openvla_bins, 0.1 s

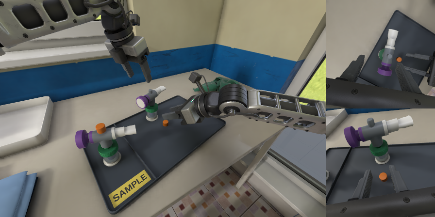R 24 16 470, -69 18 70, 57 -47 68, 38. L -79 -109 440, 20 58 79, 83 32 -45, 68. Base. Head -15 36. Camera 1116, 0 -81 -59

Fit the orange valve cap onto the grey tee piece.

130 129 126 127 136 129 88 113 125 131 128 128 128 159 128 128 128 128 128
